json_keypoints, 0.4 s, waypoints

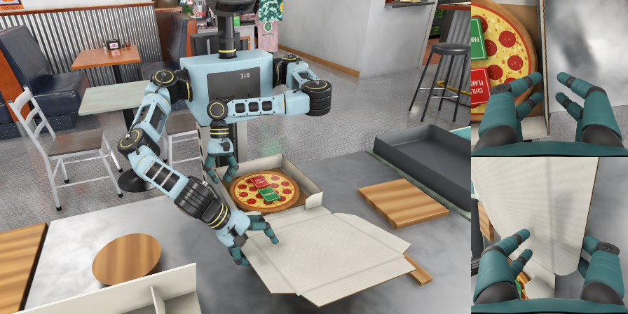R 626 -124 51, 17 63 -75, 15 -77 -62, 58, tips 18 -37 131, 19 37 131, -19 38 131, -19 -37 131. L 323 -133 72, 34 -14 -93, -5 -99 13, 22, tips 19 18 130, 19 -20 130, -19 -19 130, -19 18 130. Base. Camera 1126 -334 622, -83 26 -50, 33 94 -5
{"right": {"points": [605.7, -199.6, 141.9, 620.3, -93.4, 75.4, 632.0, -153.6, 27.4], "thumb": [18.5, -36.8, 131.1], "index": [18.6, 37.4, 131.3], "middle": [-18.6, 37.9, 131.3], "ring": [-18.6, -36.8, 131.3]}, "left": {"points": [282.4, -115.9, 183.5, 321.7, -153.4, 74.5, 323.7, -112.0, 69.0], "thumb": [18.6, 18.5, 129.5], "index": [18.6, -19.5, 129.6], "middle": [-18.6, -18.9, 129.6], "ring": [-18.6, 17.9, 130.0]}, "base": [0.0, 0.0, 0.000]}

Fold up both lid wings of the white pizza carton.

{"right": {"points": [605.3, -199.2, 142.6, 620.1, -93.4, 75.7, 631.4, -153.4, 28.1], "thumb": [18.5, -36.3, 131.1], "index": [18.6, 36.6, 131.3], "middle": [-18.6, 34.1, 131.3], "ring": [-18.6, -37.2, 131.3]}, "left": {"points": [335.3, -54.9, 229.7, 371.6, -108.5, 125.1, 375.3, -55.3, 113.4], "thumb": [18.6, 25.6, 130.8], "index": [18.6, -26.1, 130.9], "middle": [-18.6, -25.6, 130.9], "ring": [-18.6, 25.3, 131.3]}}
